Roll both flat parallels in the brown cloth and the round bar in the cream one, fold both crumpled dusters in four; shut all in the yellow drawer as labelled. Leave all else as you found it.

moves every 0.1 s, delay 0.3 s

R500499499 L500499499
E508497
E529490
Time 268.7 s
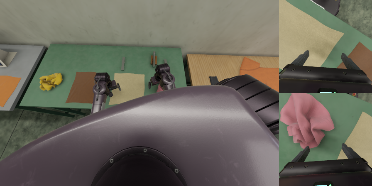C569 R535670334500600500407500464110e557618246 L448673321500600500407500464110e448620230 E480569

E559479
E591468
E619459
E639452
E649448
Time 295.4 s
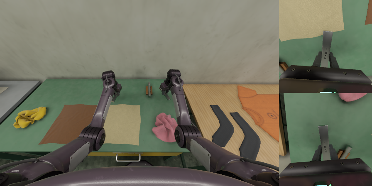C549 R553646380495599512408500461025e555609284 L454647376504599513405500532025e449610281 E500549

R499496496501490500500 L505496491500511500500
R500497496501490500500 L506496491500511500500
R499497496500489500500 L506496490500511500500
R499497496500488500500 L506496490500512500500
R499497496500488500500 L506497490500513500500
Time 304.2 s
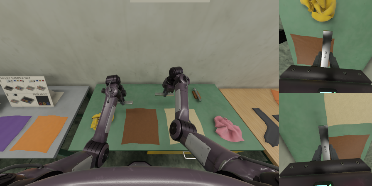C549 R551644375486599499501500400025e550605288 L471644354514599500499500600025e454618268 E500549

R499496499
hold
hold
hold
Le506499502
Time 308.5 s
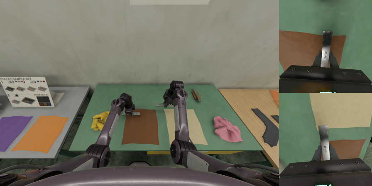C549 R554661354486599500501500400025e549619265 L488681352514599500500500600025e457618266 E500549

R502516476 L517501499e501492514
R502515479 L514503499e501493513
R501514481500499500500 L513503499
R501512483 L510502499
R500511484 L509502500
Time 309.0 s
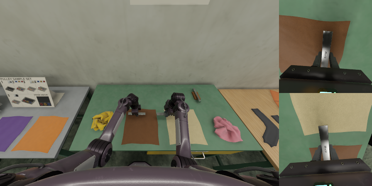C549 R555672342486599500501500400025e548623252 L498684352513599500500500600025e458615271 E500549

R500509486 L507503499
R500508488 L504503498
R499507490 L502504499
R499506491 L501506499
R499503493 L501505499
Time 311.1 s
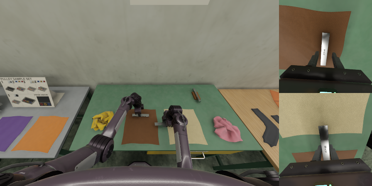C549 R548683329486599500502500400025e547624239 L500682355514599500501500600045e459614274 E500549

R471500498 L477503509500500504497
R470500497 L476502510500500504493
R470501497 L476502510500500504500
R472501498 L478503510501500504497
R475501498 L480503509501500504500
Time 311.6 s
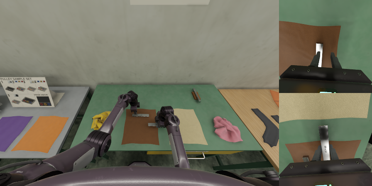C549 R534684329486599500501500400025e548624238 L490684360508600499501501600031e455611279 E500549

R477501498 L483502507500500504496
R482502499 L487500505
R487502499 L492500502500500501500
R492504499 L496499500
R495506499 L499499499
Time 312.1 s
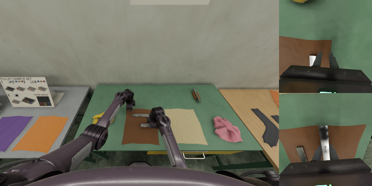C549 R521686328486599500501500400025e548624239 L479686365501600500501500600024e452608284 E500549

R497506499
R498506498500500500520
R499503499
hold
hold
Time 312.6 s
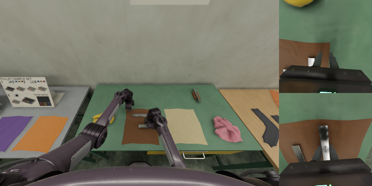C549 R518690328486599500501500400025e548624240 L479686366501600500501500600024e451607284 E500549

hold
hold
hold
hold
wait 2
R501500499 L501498498
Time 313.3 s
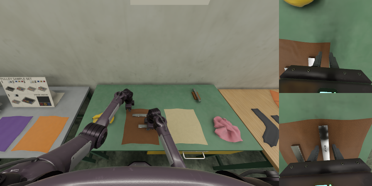C549 R518690328486599500501500400045e548624241 L479686366501600500501500600024e451607284 E500549

hold
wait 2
R502488501
R505479504
R506480508
R506486511
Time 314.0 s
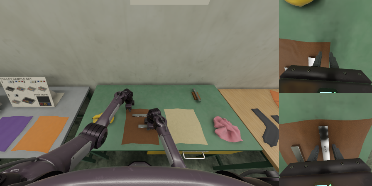C549 R519689328486599500501500400045e548624241 L479686366501600500501500600024e452607284 E500549

R508492519500500498500
R510497528500501496500
R512499538500501493500
R513499544500501492500
R512499543500501493500
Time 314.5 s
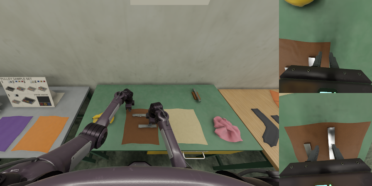C549 R523682340490600500501500400045e548624250 L479686366501600500501500600024e452607285 E500549

R510499537501501495493
R507501528
R505505521
R503509516500500500493
R502511512
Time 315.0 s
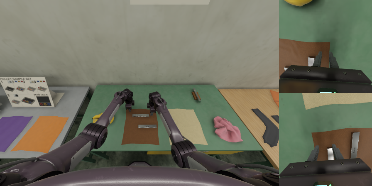C549 R528683359500600500499500400039e551616272 L479686365501600500501500600024e451608284 E500549

R501507507501500500493
hold
L500499498
hold
hold
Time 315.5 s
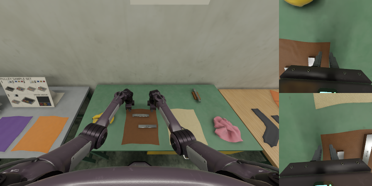C549 R529687366500600500499500400025e550612279 L479686365501600500501500600024e451608283 E500549

hold
R500502498 L500503498
R500505497 L500506497
R500507496 L500507497
R500506496 L500507497
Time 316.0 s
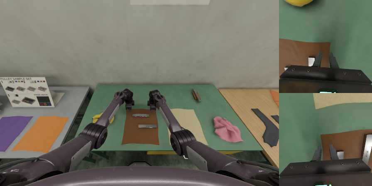C549 R529688366500600500499500400025e550612279 L479687366501600500501500600024e452607284 E500549

R500506495 L500508496
R500505496 L500507497
R501503497 L500504497
R501503497499500500497 L500503497500500501500
hold
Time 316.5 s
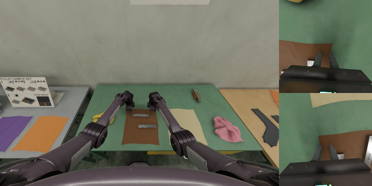C549 R529691365500600501499501400025e550612279 L479691365501600500501500600023e452607285 E500549

hold
hold
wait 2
R500503496500500500497 L500503496500500500496
R500503495500500500494
L500503495499501500494
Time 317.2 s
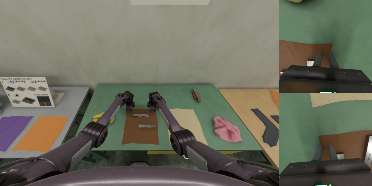C549 R529691365500600500499500400023e550612280 L479691366500600500501500600023e452607286 E500549

R501502496499500500494 L501503494
R501502495 L500503495500500500494
L500503494
hold
hold
